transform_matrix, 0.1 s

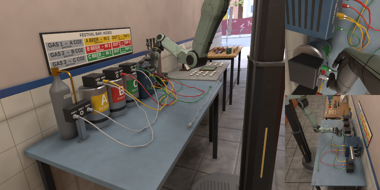R 577 -188 1059, 57 78 -26, -12 -24 -96, 9, tips 22 36 129, 24 77 131, 8 52 87, -14 48 78. Base. Camera 130 1064 1309, 32 -90 -31, -95 -31 -9
matrix: 0.810 -0.124 0.574 0.577 -0.586 -0.236 0.775 -0.188 0.040 -0.964 -0.263 1.059; gripper: 0.009; thumb: 0.022 0.036 0.129; index: 0.024 0.077 0.131; middle: 0.008 0.052 0.087; ring: -0.014 0.048 0.078
base: 0.000 0.000 0.000

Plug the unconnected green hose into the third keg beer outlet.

matrix: 0.810 -0.123 0.573 0.576 -0.585 -0.236 0.776 -0.188 0.040 -0.964 -0.263 1.058; gripper: 0.004; thumb: 0.022 0.040 0.129; index: 0.024 0.072 0.131; middle: 0.008 0.052 0.089; ring: -0.014 0.048 0.080
